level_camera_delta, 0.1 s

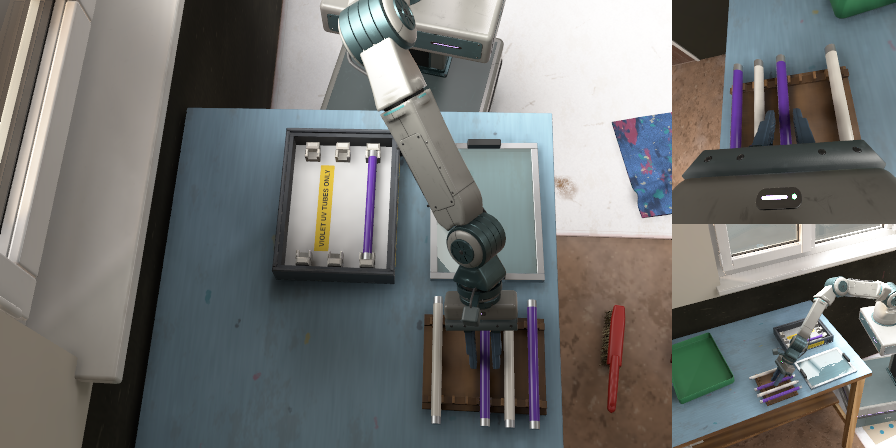R 127 1349 308, 7 76 -64, -99 15 6, 26. Camera 1381, -8 92 38, 100 9 0

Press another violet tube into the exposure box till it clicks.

R500504501500501500500
